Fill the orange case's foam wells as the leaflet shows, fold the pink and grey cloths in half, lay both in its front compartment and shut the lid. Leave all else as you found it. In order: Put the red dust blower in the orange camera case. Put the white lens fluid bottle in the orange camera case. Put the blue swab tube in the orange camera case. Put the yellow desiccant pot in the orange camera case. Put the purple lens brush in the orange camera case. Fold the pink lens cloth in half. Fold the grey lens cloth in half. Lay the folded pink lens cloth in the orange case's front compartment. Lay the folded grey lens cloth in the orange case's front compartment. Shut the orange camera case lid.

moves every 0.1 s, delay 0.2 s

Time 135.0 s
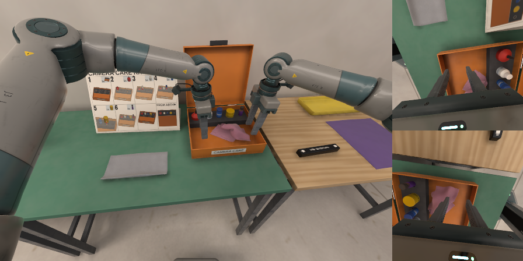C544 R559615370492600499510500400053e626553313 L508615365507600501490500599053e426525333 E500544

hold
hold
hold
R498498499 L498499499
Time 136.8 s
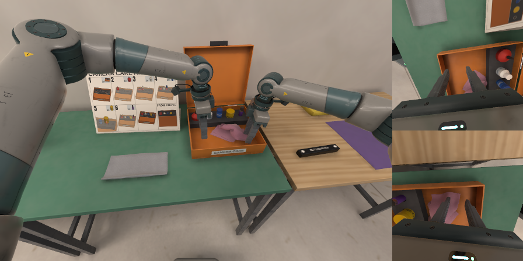C544 R558633372492600501490500401047e626561313 L507615365508600501490500599053e426525333 E500544

R499506499500500500490e498504501 Le503499500
R500501500
R500501501499500500491
R500502503
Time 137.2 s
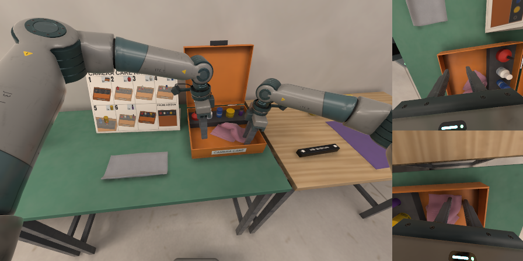C544 R559636372492600501490501401037e626563313 L507615365508600501490500599053e426524333 E500544

R500501504500500500490
R500502505
R500502504500500500491
R500501505
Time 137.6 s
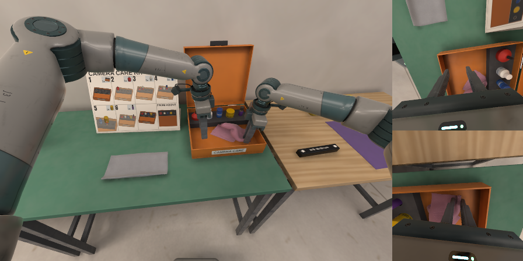C544 R559636374492600501489500401018e625563314 L507615365508600501490500599053e426524333 E500544

R500502505500500500494
R501502506500500500494
R500502505
R500502505
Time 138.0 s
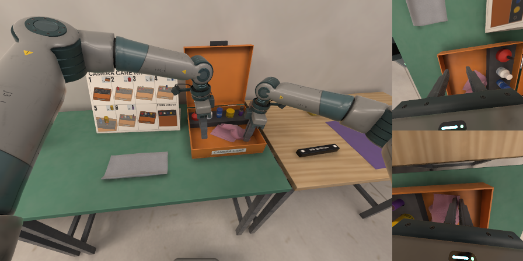C544 R559636375492600500489500401009e624563315 L507615365508600501490500599053e426524333 E500544

R500501503
R500496501
R500491499
R499488498
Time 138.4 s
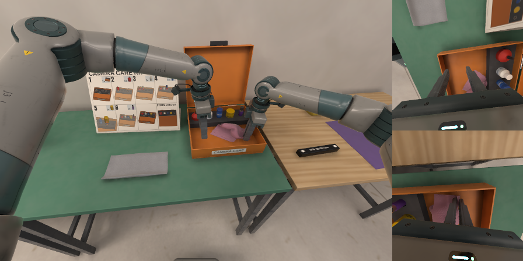C544 R559636376492600500489499401008e623563315 L507615365508600501490500599053e426524333 E500544

R498488498
R498490498
R499493498
hold
